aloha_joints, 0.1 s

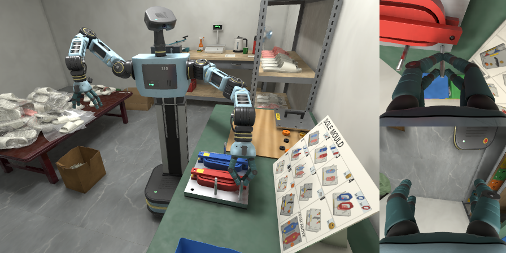R joints 25 132 -22 135 -56 71 112, 303 -360 197, 0 0 -100, 0 100 0, 112, tips 19 -66 131, 19 66 131, -19 66 131, -19 -66 131. L joints 75 44 -66 49 -108 65 91, 692 418 98, 47 -1 -88, 3 100 1, 0, tips 19 7 130, 19 -6 130, -19 -13 132, -19 11 132. Torso joints 684. Base. Camera 1237 321 603, -87 -12 -48, -12 99 -3
[1.310, 0.765, -1.158, 0.861, -1.882, 1.129, 1.595, 0.00, 0.019, 0.007, 0.130, 0.019, -0.006, 0.130, -0.019, -0.013, 0.132, -0.019, 0.011, 0.132, 0.436, 2.307, -0.378, 2.356, -0.972, 1.236, 1.950, 1.00, 0.019, -0.066, 0.131, 0.019, 0.066, 0.131, -0.019, 0.066, 0.131, -0.019, -0.066, 0.131, 0.684, 0.000, 0.000, 0.000]

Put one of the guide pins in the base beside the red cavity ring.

[1.298, 0.763, -1.159, 0.856, -1.881, 1.115, 1.593, 0.00, 0.019, 0.006, 0.129, 0.019, -0.002, 0.129, -0.019, -0.006, 0.129, -0.019, 0.005, 0.129, 0.436, 2.307, -0.379, 2.356, -0.972, 1.236, 1.950, 1.00, 0.019, -0.066, 0.131, 0.019, 0.066, 0.131, -0.019, 0.066, 0.131, -0.019, -0.066, 0.131, 0.684, 0.000, 0.000, 0.000]
